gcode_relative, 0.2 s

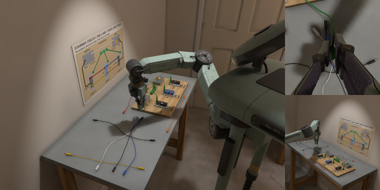R 639 160 125, 6 -15 -99, -94 -34 -1, 7. Base. Camera -180 715 823, 69 -48 -54, -58 -81 -2

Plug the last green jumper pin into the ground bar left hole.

G91 G1 X23.3 Y-29.8 Z27.3 A-5.3 B-2.2 C9.1 S0.3
